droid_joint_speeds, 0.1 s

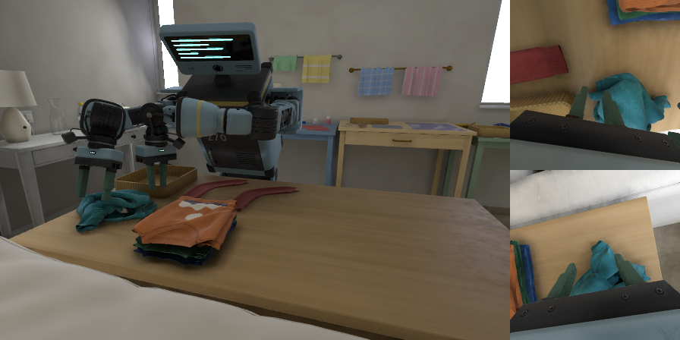R joints 116 22 -74 74 62 -86 48, 696 -134 89, 38 0 -93, 2 -100 1, 70. L joints 121 3 -84 79 83 -92 -34, 537 -54 75, 7 -3 -100, 94 -33 7, 28. Torso joints 297. Base. Camera 1242 486 354, -92 -30 -27, -31 95 0

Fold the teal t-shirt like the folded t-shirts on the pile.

[0.01, -0.04, 0.02, -0.08, 0.07, -0.03, -0.06, 0.36, 0.00, 0.00, 0.00, 0.00, 0.00, 0.00, 0.00, 0.75, 0.000, 0.000, 0.000, 0.00]
